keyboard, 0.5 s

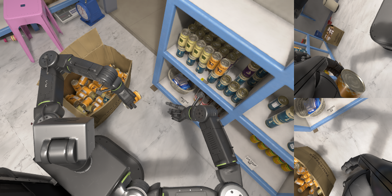R 161 776 347, -85 29 44, 31 95 -4, 72, tips 13 -3 105, 20 81 105, 6 82 105, -8 34 55, -18 33 50. L -34 811 388, 17 95 28, -68 -9 72, 47, tips 12 -8 105, 20 -68 105, 5 -68 105, -9 -36 47, -18 -35 43. Base. Camera 1364, 6 89 45, 100 -7 0

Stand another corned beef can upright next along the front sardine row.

R> a23 f1 s10 k7 j6 x1 L> d34 r13 s32 e7 l1 x14
